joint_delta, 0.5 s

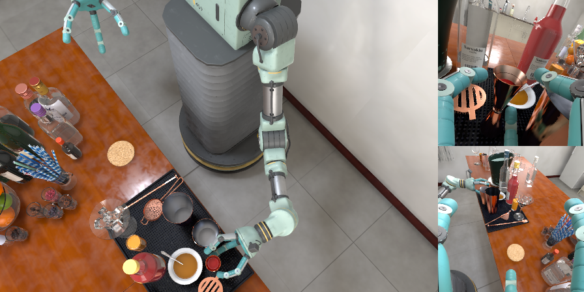R joints 62 37 -26 136 -125 90 -75, 431 -47 425, 39 83 -40, 78 -53 -33, 142, tips 0 -82 147, 71 41 147, -71 41 147. L joints 13 23 51 74 -117 77 -141, 528 567 109, 98 -18 -8, -6 -67 74, 68, tips 0 42 147, 37 -21 146, -36 -21 147. Torso joints 362. Camera 539 601 1110, -23 -29 -93, -78 62 0

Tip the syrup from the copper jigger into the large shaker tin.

L503497499493498493501491t500496500i497501500m505502500
